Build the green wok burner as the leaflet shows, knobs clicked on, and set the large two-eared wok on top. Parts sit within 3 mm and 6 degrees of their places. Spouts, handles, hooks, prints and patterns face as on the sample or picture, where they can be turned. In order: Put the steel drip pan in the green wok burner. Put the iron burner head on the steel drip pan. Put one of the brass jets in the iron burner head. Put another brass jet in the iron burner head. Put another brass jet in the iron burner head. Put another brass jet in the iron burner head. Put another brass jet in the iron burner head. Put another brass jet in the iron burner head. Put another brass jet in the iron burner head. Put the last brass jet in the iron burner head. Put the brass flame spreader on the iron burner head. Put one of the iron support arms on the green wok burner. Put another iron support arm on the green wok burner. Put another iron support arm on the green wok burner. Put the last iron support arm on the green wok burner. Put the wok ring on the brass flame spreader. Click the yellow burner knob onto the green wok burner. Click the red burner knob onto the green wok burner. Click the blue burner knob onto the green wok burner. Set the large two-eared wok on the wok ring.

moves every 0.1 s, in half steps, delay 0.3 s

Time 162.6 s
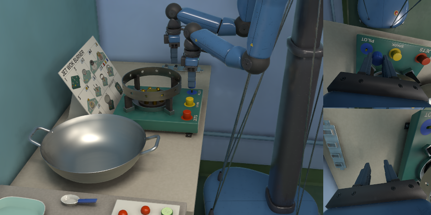C529 R510684688500600499499499400039e587637669 L529690633500600499484499401031e579637571

hold
hold
R500500500500500500500
hold
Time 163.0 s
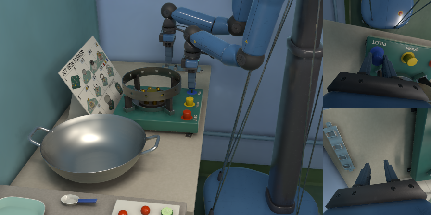C529 R506686696500600500485500401039e582637671 L530696640500600500484500401031e577636575

L500502500
L501506502501500502500
L501508502
L500510500
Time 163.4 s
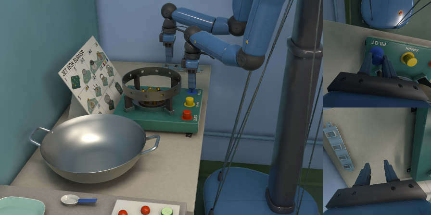C529 R506686696500600500485500401039e582637670 L530696640500600500484500401031e577636575

L499510498
L500510500
L500510500
L500510500
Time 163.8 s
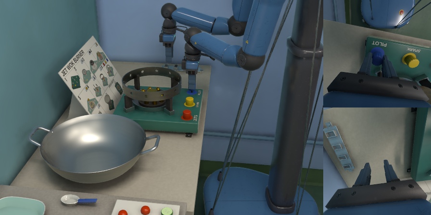C529 R506686696500600500485500401039e582637671 L530697640499600500484500401031e577636575

L500510500
L500510500
L500510500
L500514500
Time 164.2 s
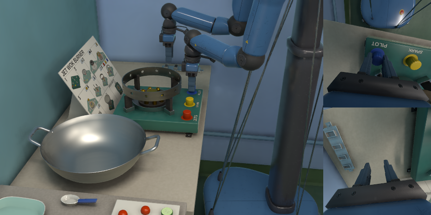C529 R506686696500600500485500401039e582637670 L530700640499600500484500401031e577636575

L500518500
L500524500
L500528500
L502532499500500500500
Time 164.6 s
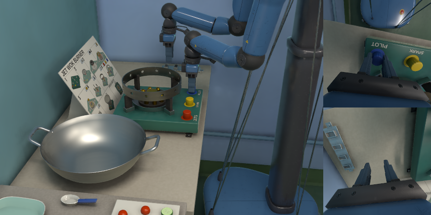C529 R507686695500600500485500401039e582637670 L530701640499600500484500401031e576635575

L496500502
L498498501
hold
hold
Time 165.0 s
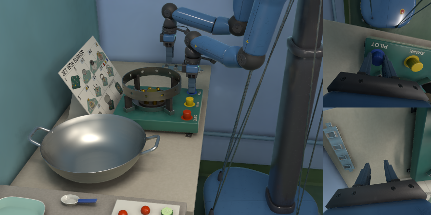C529 R507686695500600500485500401039e582637670 L530701640498600500485500401031e576635575

hold
hold
L501496502
hold
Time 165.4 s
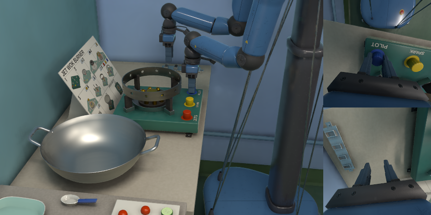C529 R506686696500600500485500401039e582637671 L530701640499600500484500401030e577636575

hold
hold
L502498499
hold
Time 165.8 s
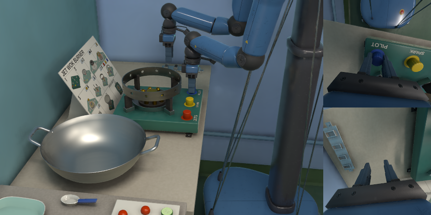C529 R506686696500600500485500401039e582637670 L530701640499600500484500401030e577636575

hold
hold
hold
hold
hold
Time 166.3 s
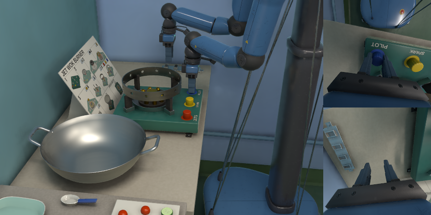C529 R506686696500600500485500401039e582637670 L530701640499600500484500401030e577636575

hold
L500500500500500500510
L500500500500500500509
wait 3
R500500500
L502498499
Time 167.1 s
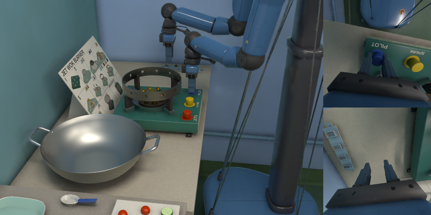C529 R506686696500600500485500401039e582637670 L530701640499600500484500401031e577636575

L502488499
L500472500
L499450494
L500434482501500502500
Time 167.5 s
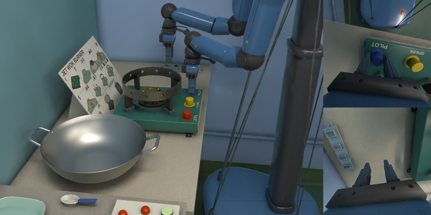C529 R506686696500600500485500401039e582637670 L530701640499600500484500401039e577636575

L500444455502498504500
L499470422504498504500
L500488402505498506500
L499494395505496506500
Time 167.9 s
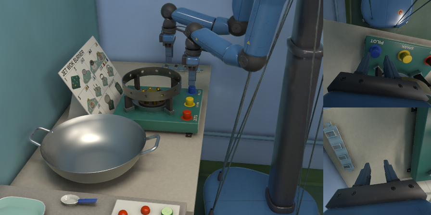C529 R506686696500600500485500401039e582637670 L530689637498600501484501401039e578636573

L493496396505496506500
L486496400505498506500
L481494402505498506500
L474494403505498506500
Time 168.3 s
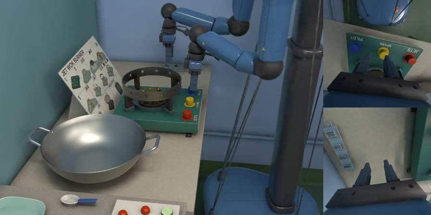C529 R506686696500600500485500401039e582637671 L530686616494600506487505401039e589637559

L467494402505496506500
L461494403506496508500
L457494405504498509500
L454494407504498507500
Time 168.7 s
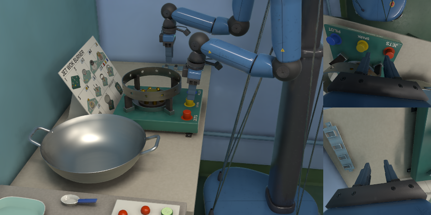C529 R506686696500600500485500401039e582637670 L525685594489599511488510401039e602636552

L448494409505498506500
L447496410506498508500
L444496409504498509500
L442494410504498507500
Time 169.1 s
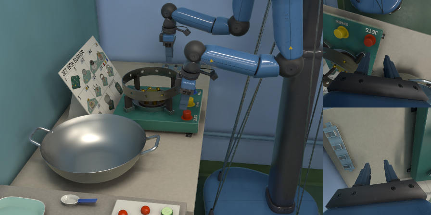C529 R506686696500600500485500401039e582637671 L516683573484597516489514402039e605636559

L442492410505498506500
L445492411505498506500
L445494411504496507500
L445494411504498507500
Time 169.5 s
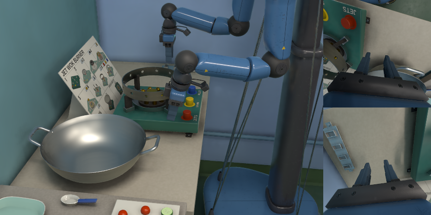C529 R506686696500600500485500401039e582637670 L504682553478595520490518402039e595637562

L445492411504498509500
L445492411504498509500
L446492413505498506500
L448492412505498506500
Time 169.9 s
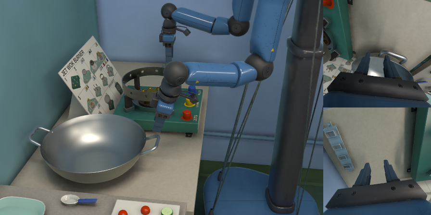C529 R506686696500600500485500401039e582637670 L492681533472593524490522403039e580637557

L448492412504498507500
L446492413504498507500
L449492416504498507500
L452492421504498507500
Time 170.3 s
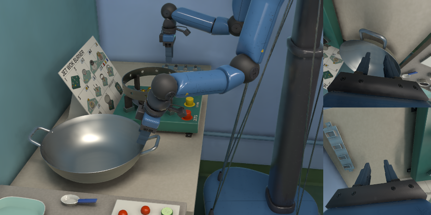C529 R506686696500600500485500401039e582637670 L480679513467590528490526404039e565633545

L461492435504498507500
L473494455
L487498478501500502500
L496498491
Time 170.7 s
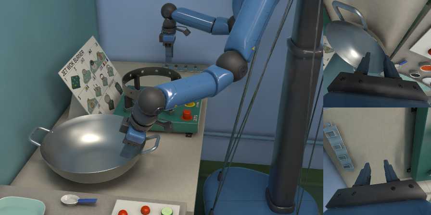C529 R506686696500600500485500401039e582637670 L468678495462587530489529405039e552625531

hold
hold
hold
B503503498
